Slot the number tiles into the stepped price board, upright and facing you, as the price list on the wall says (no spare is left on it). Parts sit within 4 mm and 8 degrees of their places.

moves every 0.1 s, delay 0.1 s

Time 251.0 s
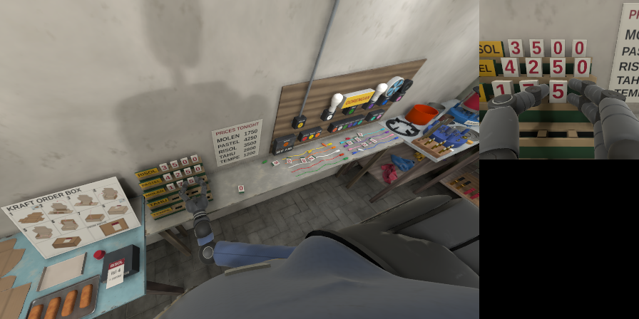C550 R432686368462495593592506538033t500470675i515526678m485526678e570690278 E479549

hold
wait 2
R501499496
R503499493
R507498490501499499500
R513498488501497497500t500498501i500503500m500503501
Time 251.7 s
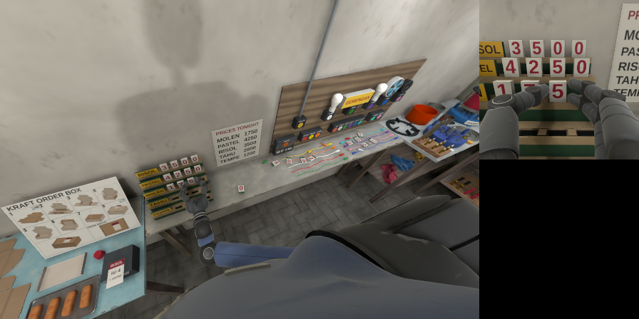C550 R432686366462495593592506538034t500470675i515526678m485527678e571690277 E479549

R525498490502494492500i500505500m500504500e544491495
R537499495504490488500t500497501e565485490
R545501503506486485500e580476491
R548503510506484483500i500502500m500501500e584468497
R549504516506483482500e583461502
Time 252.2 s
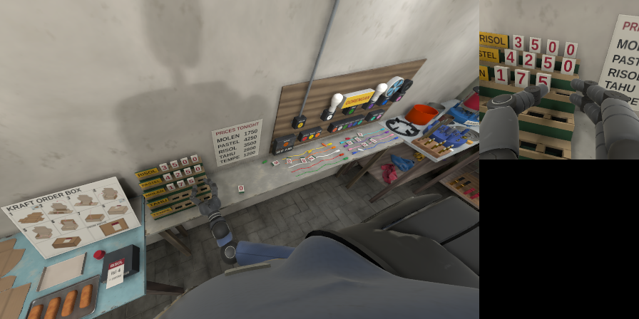C550 R447686364449498586586488550040t500468676i515531678m485531678e597684273 E479549

R550505520507482481500t500499500e580456505
R550506522507482480500e574452512
R545506521506483481500e565448526
R539504519505485483500e556445539
R537503518504486484500
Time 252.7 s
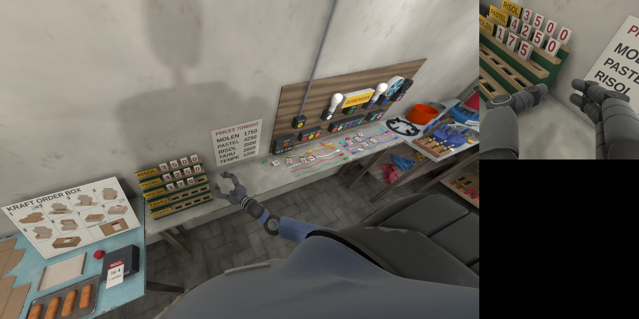C550 R471690373427511568557456569042t500467676i515532678m485531678e634662278 E479549

R538504519504486484500
R539505520504486483500
R542505521504485482500
R546505524504483479500
R551506527504481477500
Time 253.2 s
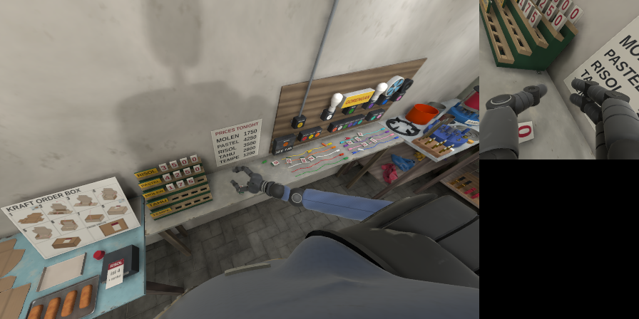C550 R492693383418530549522438575042t500467676i515532678m485531678e656631298 E479549

R554507529504481476500
R556506529504480475500
R556505529504480475500
R556505529504480475500
R555505529503480475500
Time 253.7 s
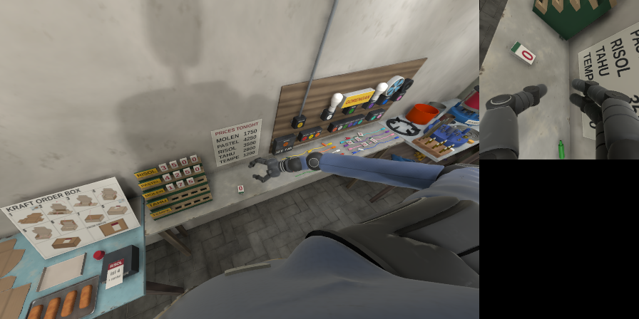C550 R521698398425561526469433568042t500467676i515532678m485531678e664602315 E479549

R554505529503481475500
R553505529503481475500
R553505529502480475500e480499532
R552505530501480475500
R551506532501480474500
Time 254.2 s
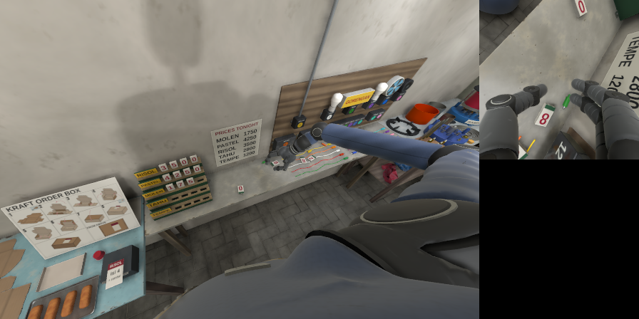C550 R551702413452587508423454544042t500467676i515532678m485531678e660594327 E479549

R549507532501481475500
R546508532501482476500
R538509528501484479500e471500534
R528509523500487483500e475492531
R517507515500492489500e481493523
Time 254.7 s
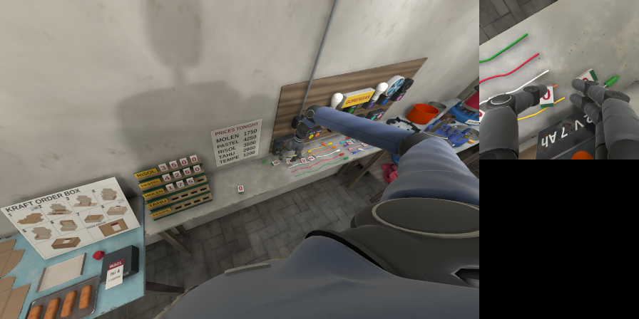C550 R579707429489599500402489514042t500467676i515532678m485531678e647595343 E479549

R508506508501496493500e487497514
R501505502
hold
R498500499
hold
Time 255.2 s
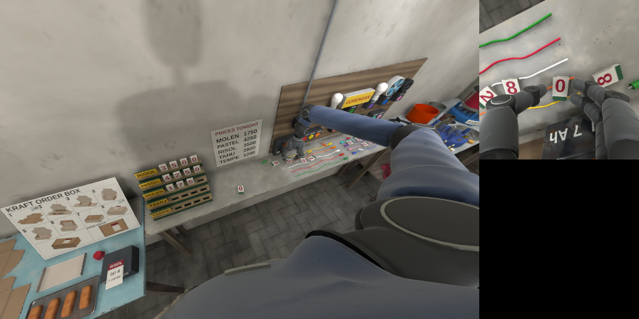C550 R585711434500600500400500506042t500467676i515532678m485531678e643593348 E479549

hold
hold
hold
R498503499
R498507498
R498510498
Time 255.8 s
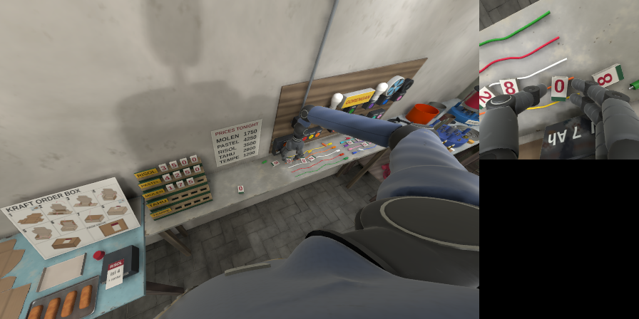C550 R584712434500600500400500506042t500467676i515532678m485531678e642594349 E479549

R500509498t500502500i500498500m500498500
R500507498t500504500
R499505499t500502500
R499502499t500505499i500496499m500496499
Rt500510497i500492498m500492498
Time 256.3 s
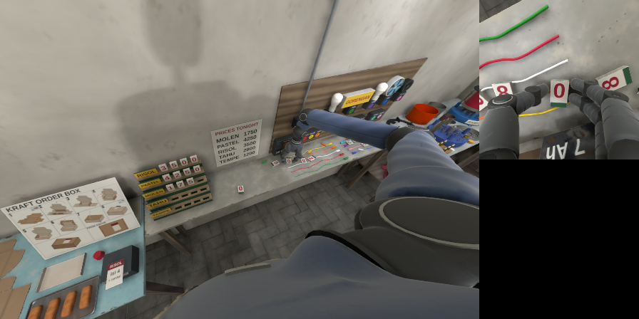C550 R584717434500600500400500506038t500469676i515530678m485530678e641596349 E479549

Rt500515495i500488497m500488497
Rt500513496i500490498
Rt500512497i500490498m500490498
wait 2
Rt500513496i500490497m500489497
hold
R499497499
R499494498500501500500
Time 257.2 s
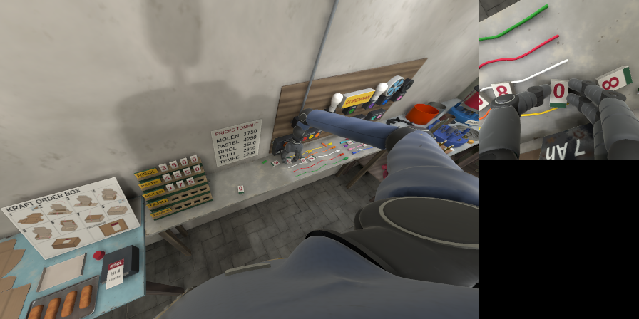C550 R584717434500600500400500506028t500474675i515526677m485525677e641596349 E479549

R497488497500501501500
R494483494500502503500
R486479487500506507500
R477478480500510511500
R465480473499514517500
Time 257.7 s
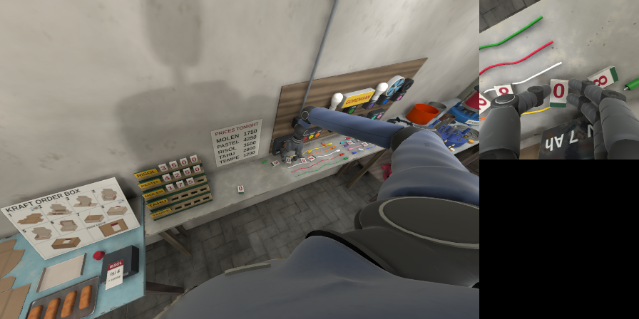C550 R581711431495600500401495511028t500474675i515525677m485525677e644593346 E479549

R457482469499517521500
R452485468498519523500
R450487468498520524500e524493472
R448489470498520525500e522493473
R447489471497521526500
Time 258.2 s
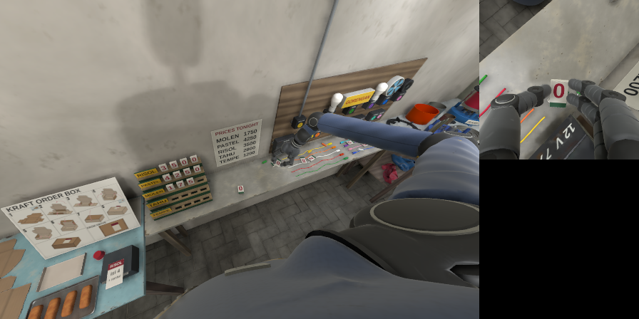C550 R558703417462592505416463541028t500474675i515525677m485525677e657590333 E479549

R446490471497521526500
R446490471497520526500
R446491472497520526500
R446491472497521526500
R447491471497521526500e501525483
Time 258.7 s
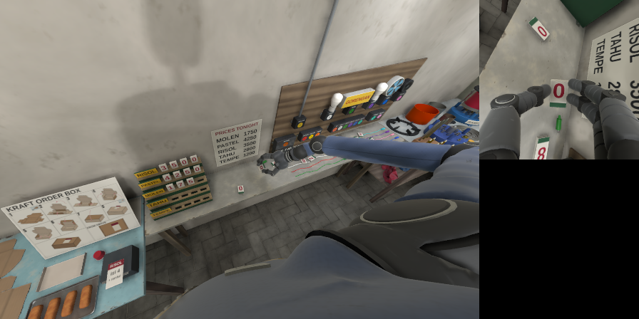C550 R529697403431569521459439568028t500474675i515525677m485525677e664591322 E479549

R447491471497521526500e496535484
R447491471496520526500
R447490471496520526500
R449489473496521526500
R450490473496521525500e469568479
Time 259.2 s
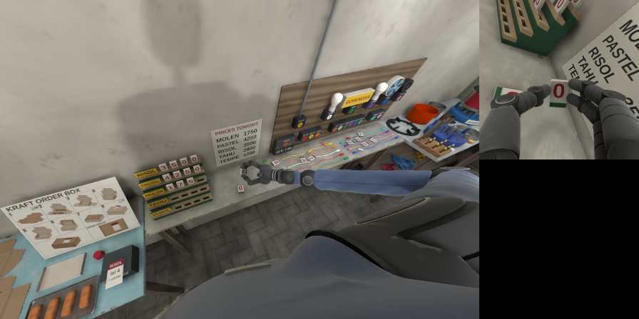C550 R501691389419537545515439578028t500474675i515525677m485525677e661611313 E479549

R451491474496520523500e461563490
R452491476496519522500e453562495
R456492478496517520500e449560495
R461493480497516517500e449558487
R463492481497515516500e448558476
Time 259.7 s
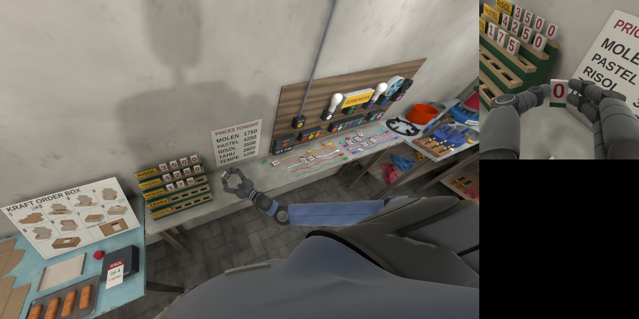C550 R477686377429511569561462569028t500474675i515525677m485525677e640644308 E479549

R464492482497514515500
R465492485496514515500
R465493487496513514500
R465494488497513514500e436543468
R463494493497513513500
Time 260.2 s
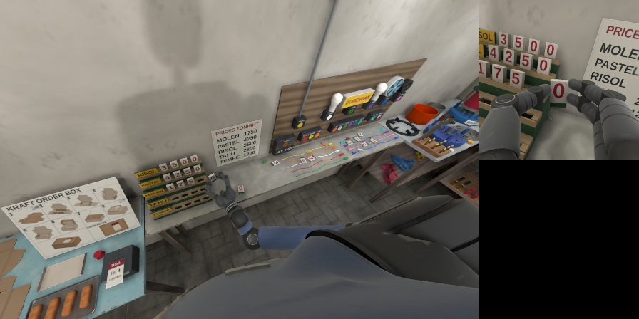C550 R459682370446499584584486553028t500474675i515525677m485525677e612673292 E479549

R464495497497512512500
R473497502497508508500
R484500504498504504500
R493501505500502502500
R497501504
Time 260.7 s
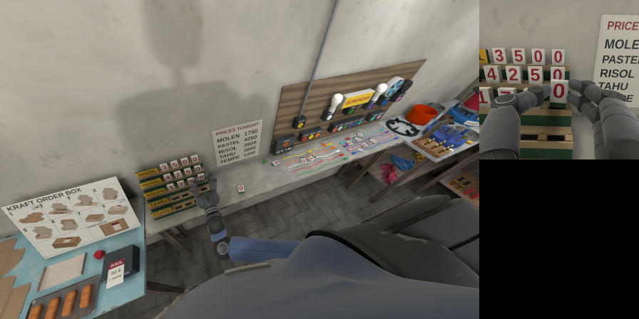C550 R445681371462495592592504538028t500474675i515525677m485525677e585687281 E479549

R499500502500500500500
hold
hold
hold
hold
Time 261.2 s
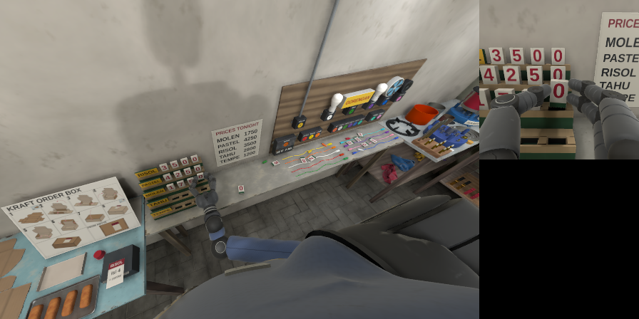C550 R444681372463495593592505538028t500474675i515525677m485525677e583687281 E479549

R499499499
R498501499500500499500
R498502500501500498500
R499502500501499498500
R499502499e503498505
R499502499500500500500e501499504
R499501499
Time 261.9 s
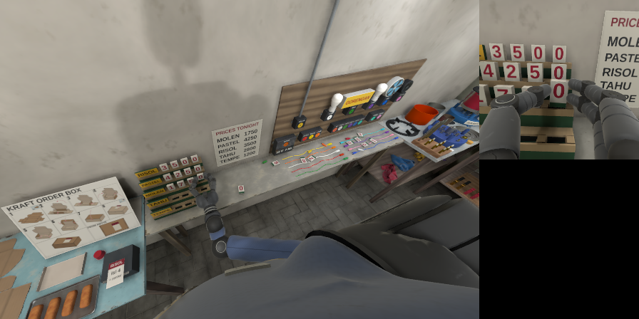C550 R444683372462495592592503538028t500474675i515525677m485525677e583687282 E479549

R499501498
R500502498
R500503499
R499504499
R499504499
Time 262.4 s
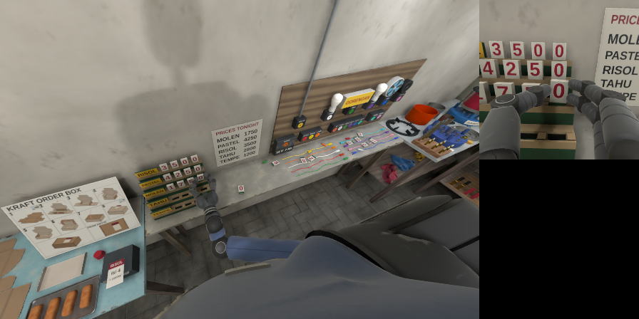C550 R444684372462495592592503538028t500474675i515525677m485525677e583687282 E479549

R499503499t500509497i500493498m500493498
R500501499t500503499i500498499m500498499
Rt500499500i500501500m500501500
Rt500499500i500501500m500501500
Ri500501500m500501500
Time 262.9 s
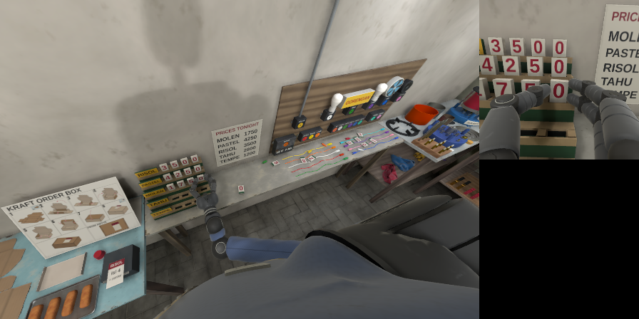C550 R444686372462495592592503538030t500473676i515526677m485525677e583687282 E479549

hold
hold
R500499496m500501500
R502499493
R506499490500499499500
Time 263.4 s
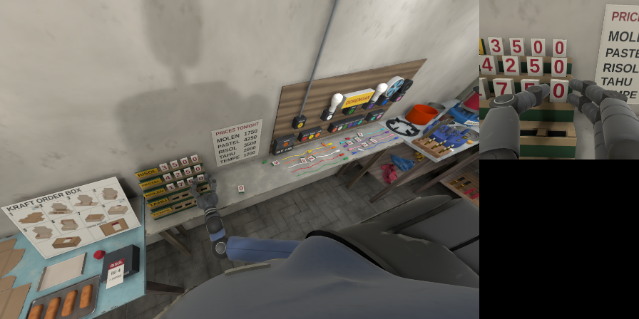C550 R444686372462495592592503538032t500472676i515527677m485526677e583687282 E479549

R512499490500498498500t500498500i500502500m500503500
R524501494500495495500t500496500i500503500m500504500e539486509
R536503499499492492500i500503501e558476516
R548505509499490488500t500497501i500503501m500503501e575468506
R553507516499488486500t500498501e581462493
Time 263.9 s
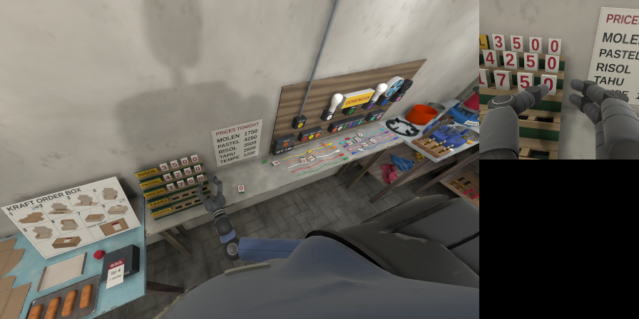C550 R454687369456499590590497544038t500469676i515529677m485530677e599681284 E479549

R551507518498487486500e577456503
R545505517498488487500t500499500e568450523
R542505518499489488500e561445533
R542505519499490488500e556440534
R543505519498490487500e552437533
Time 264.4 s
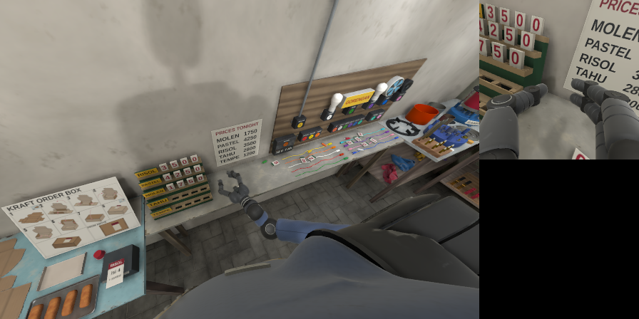C550 R478691378440514579575478562042t500467677i515531678m485532678e634658290 E479549

R544504519498490487500e548434531
R545504519498489487500e543432529
R546503520498489486500e538430527
R549504522497489484500
R553505524497488483500
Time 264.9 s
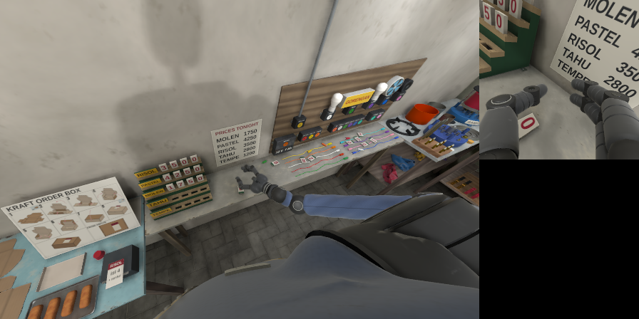C550 R502695388432532566556464575042t500467677i515531678m485532678e657625305 E479549

R556505525497488483500
R557504525496488483500
R557504525495487482500
R557503526495487481500
R557503526496488481500
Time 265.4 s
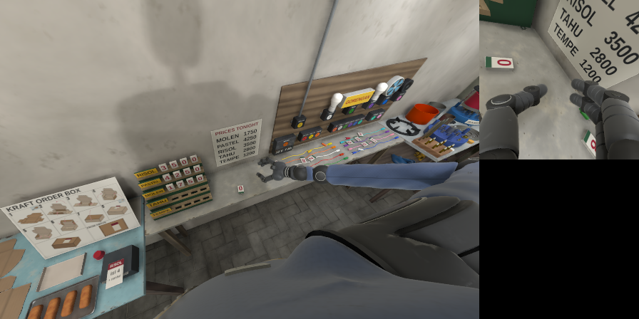C550 R531699401433556548525456586042t500467677i515531678m485532678e669592313 E479549

R556503525495488482500
R556503525495488482500
R556502525495488482500
R555503524495488482500
R555503524495488482500
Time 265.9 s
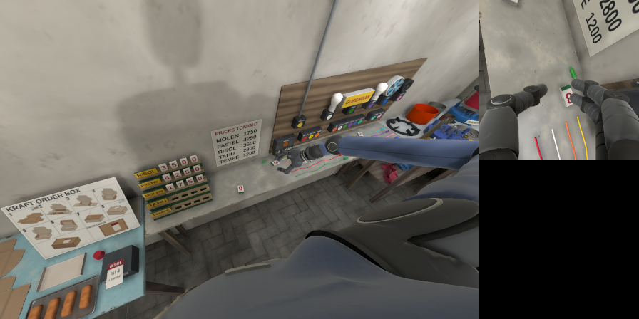C550 R563701415447579530492460591042t500467677i515531678m485532678e670579317 E479549

R554503525495489482500e487511519
R554503525495489482500e483514524
R554503524495489481500
R553504524494489481500
R553505524494488482500
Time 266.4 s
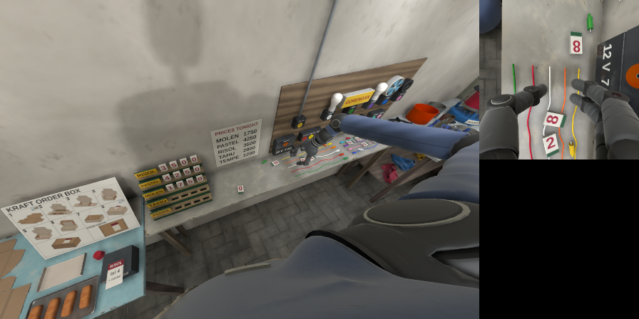C550 R595704428470594514463475589042t500467677i515531678m485532678e665582325 E479549

R552507523494488482500
R545508520495490484500
R534509516497492487500
R522508510498495491500
R511506505499497494500
